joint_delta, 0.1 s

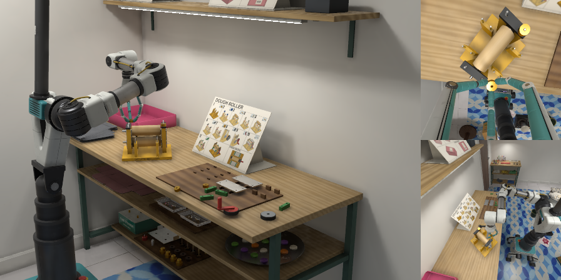R joints 112 0 -87 92 106 -93 -154, 503 191 998, 0 0 -100, -38 -92 0, 19, tips 0 -14 199, 15 8 200, -14 9 199. Torso joints 271. Base. Camera -722 -2022 1663, 58 76 -29, 79 -61 -1

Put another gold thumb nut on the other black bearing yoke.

R494464502465488503436485t500510497i483490493m515492494 T498 B500500500
